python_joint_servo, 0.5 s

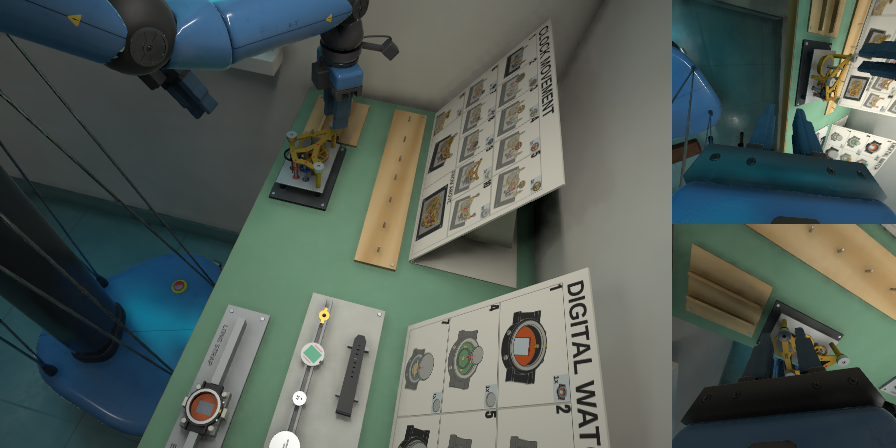R joints -37 41 46 0 -87 -163, 545 130 975, 0 0 -100, 34 -94 0, 32. L joints -20 -43 131 0 -50 -95, 297 137 988, 58 -21 -79, 71 -35 61, 27. Torso joints 840. Base. Camera 478 -520 1520, 8 58 -81, 100 -6 5
right.servo_j([-0.638, 0.712, 0.803, 0.003, -1.516, -2.851])
right.gripper.move(0.032)
left.servo_j([-0.351, -0.756, 2.286, -0.003, -0.868, -1.659])
left.gripper.move(0.027)
torso.move(0.840)
base.move(0.000, 0.000, 0.000)

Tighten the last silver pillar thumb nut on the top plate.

right.servo_j([-0.638, 0.718, 0.769, 0.003, -1.488, -2.851])
right.gripper.move(0.028)
left.servo_j([-0.349, -0.756, 2.286, -0.001, -0.869, -1.662])
